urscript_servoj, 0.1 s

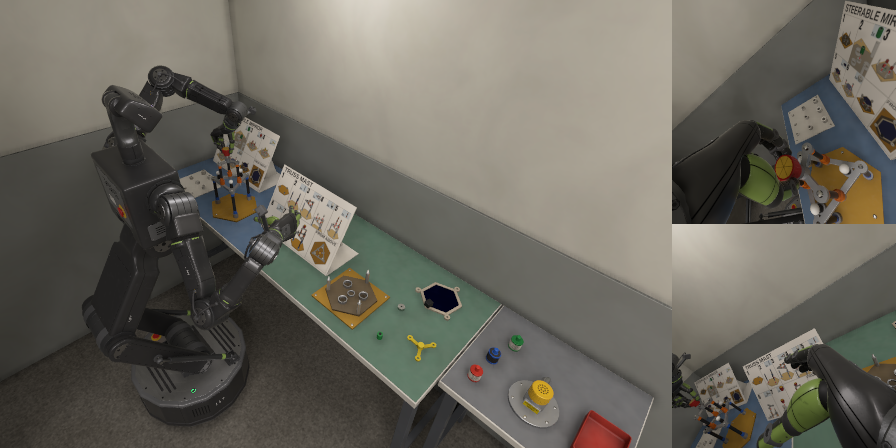R joints -14 39 73 122 -66 91 -132, 277 -381 376, 23 92 -31, 97 -25 0, 96, tips 15 -12 123, 21 106 124, 4 106 125, -13 107 122, -28 104 102. L joints 129 20 -128 95 116 -104 158, 441 192 309, -3 -2 -100, 22 -97 1, 29, tips 16 -25 124, 23 -69 125, 7 -69 125, -10 -43 56, -22 -42 50. Torso joints 440. Base. Camera -284 -1211 1141, 55 55 -63, 73 -68 4
servoj([-0.2506, 0.6807, 1.2667, 2.1327, -1.1598, 1.5831, -2.3095]) # right
rq_move(0) # right
set_thumb([0.015, -0.012, 0.123]) # right
set_index([0.021, 0.106, 0.124]) # right
set_middle([0.004, 0.106, 0.125]) # right
set_ring([-0.013, 0.107, 0.122]) # right
set_little([-0.028, 0.104, 0.102]) # right
servoj([2.2537, 0.3503, -2.2269, 1.6557, 2.0197, -1.8126, 2.7609]) # left
rq_move(178) # left
set_thumb([0.016, -0.025, 0.124]) # left
set_index([0.023, -0.069, 0.125]) # left
set_middle([0.007, -0.069, 0.125]) # left
set_ring([-0.010, -0.043, 0.056]) # left
set_little([-0.022, -0.042, 0.050]) # left
set_torso([0.440])
set_base([0.000, 0.000, 0.0000])

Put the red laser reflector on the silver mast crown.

servoj([2.2406, 0.3496, -2.2294, 1.6592, 2.0139, -1.8010, 2.7690]) # left
rq_move(217) # left
set_thumb([0.016, -0.038, 0.121]) # left
set_index([0.023, -0.063, 0.124]) # left
set_middle([0.006, -0.062, 0.123]) # left
set_ring([-0.011, -0.042, 0.056]) # left
set_little([-0.022, -0.041, 0.051]) # left
set_base([0.000, 0.000, -0.0001])
